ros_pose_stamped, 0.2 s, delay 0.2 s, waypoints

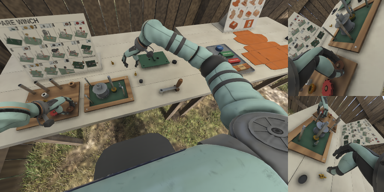R 546 -82 116, 0 0 -100, 34 94 0, 37, tips 12 14 104, 20 64 105, 5 64 105. L 411 276 29, 0 0 -100, -91 42 0, 28, tips 13 -18 104, 20 -58 106, 6 -59 105. Base. Camera 128 -20 500, 47 -17 -87, -28 -96 4
right_pose: {position: {x: 0.5465, y: -0.0820, z: 0.1164}, orientation: {x: -0.171, y: -0.985, z: 0.001, w: 0.000}}
right_gripper: {position: 0.0368}
right_thumb: {thumb_x: 0.0123, thumb_y: 0.0145, thumb_z: 0.1042}
right_index: {index_x: 0.0202, index_y: 0.0636, index_z: 0.1054}
right_middle: {middle_x: 0.0053, middle_y: 0.0640, middle_z: 0.1050}
left_pose: {position: {x: 0.4112, y: 0.2764, z: 0.0294}, orientation: {x: -0.540, y: 0.842, z: -0.003, w: 0.000}}
left_gripper: {position: 0.0279}
left_thumb: {thumb_x: 0.0126, thumb_y: -0.0180, thumb_z: 0.1043}
left_index: {index_x: 0.0201, index_y: -0.0582, index_z: 0.1059}
left_middle: {middle_x: 0.0056, middle_y: -0.0589, middle_z: 0.1052}
base: {forward: 0.0000, left: 0.0000, turn_left: 0.000}

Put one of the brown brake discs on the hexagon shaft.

right_pose: {position: {x: 0.5469, y: -0.0824, z: 0.1163}, orientation: {x: -0.172, y: -0.985, z: 0.000, w: 0.001}}
right_gripper: {position: 0.0369}
right_thumb: {thumb_x: 0.0125, thumb_y: 0.0136, thumb_z: 0.1039}
right_index: {index_x: 0.0206, index_y: 0.0641, index_z: 0.1051}
right_middle: {middle_x: 0.0052, middle_y: 0.0640, middle_z: 0.1050}
left_pose: {position: {x: 0.4114, y: 0.2758, z: 0.0469}, orientation: {x: -0.534, y: 0.845, z: -0.007, w: 0.002}}
left_gripper: {position: 0.0141}
left_thumb: {thumb_x: 0.0136, thumb_y: -0.0293, thumb_z: 0.1023}
left_index: {index_x: 0.0191, index_y: -0.0516, index_z: 0.1046}
left_middle: {middle_x: 0.0055, middle_y: -0.0531, middle_z: 0.1034}
base: {forward: -0.0001, left: -0.0004, turn_left: 0.000}
